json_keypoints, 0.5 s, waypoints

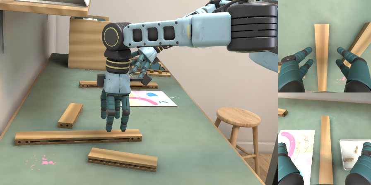R 485 -366 75, 70 10 -71, 13 -99 0, 112, tips 19 -93 114, 19 93 114, -19 92 115, -19 -93 114. L 575 114 61, 0 0 -100, -13 99 0, 61, tips 19 39 131, 19 -39 131, -19 -39 131, -19 39 131. Base. Camera 645 887 396, -16 -94 -31, -99 13 10
{"right": {"points": [400.5, -377.4, 159.8, 475.7, -300.7, 75.1, 493.5, -431.2, 75.0], "thumb": [19.0, -92.9, 114.0], "index": [18.6, 92.7, 114.2], "middle": [-18.6, 92.1, 114.6], "ring": [-18.6, -93.3, 114.2]}, "left": {"points": [574.7, 114.2, 180.6, 569.5, 154.9, 60.7, 580.1, 74.1, 60.5], "thumb": [18.6, 38.8, 131.1], "index": [18.6, -38.8, 131.1], "middle": [-18.6, -39.0, 131.4], "ring": [-18.6, 39.0, 131.4]}, "base": [0.0, 0.0, 0.000]}

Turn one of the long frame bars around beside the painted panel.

{"right": {"points": [400.4, -378.7, 159.3, 475.7, -301.9, 74.7, 493.4, -432.4, 74.3], "thumb": [19.0, -93.3, 113.6], "index": [18.6, 93.3, 113.2], "middle": [-18.6, 93.0, 113.8], "ring": [-18.6, -93.3, 113.6]}, "left": {"points": [580.9, 106.8, 136.4, 575.6, 147.7, 16.6, 586.2, 67.0, 16.3], "thumb": [18.6, 39.1, 131.1], "index": [18.6, -39.2, 131.1], "middle": [-18.6, -39.4, 131.4], "ring": [-18.6, 39.3, 131.4]}, "base": [0.0, 0.2, 0.000]}
